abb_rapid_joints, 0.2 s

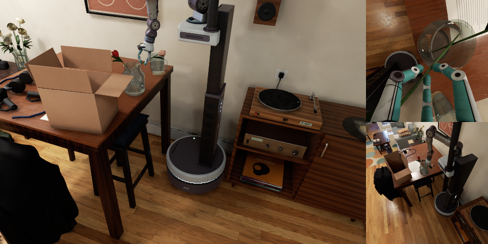R joints -44 58 126 -21 85, 312 249 1118, 21 20 -96, 76 -65 3, 18, tips 0 -14 123, 16 9 123, -12 7 123. Torso joints 981. Camera -369 1528 1729, 25 -77 -59, -94 -33 3
MoveAbsJ [-44.3,57.7,125.8,-20.6,84.6], vmax, fine, tool0;
g_MoveTo 17.7;
Set_thumb [0.0,-14.3,122.9];
Set_index [16.3,9.4,122.9];
Set_middle [-11.7,6.8,123.3];
Set_torso [981.2];

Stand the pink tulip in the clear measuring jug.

MoveAbsJ [-44.4,57.8,125.9,-20.7,84.7], vmax, fine, tool0;
g_MoveTo 12.7;
Set_thumb [0.0,-10.3,122.9];
Set_index [17.2,9.4,122.9];
Set_middle [-6.7,3.8,123.3];
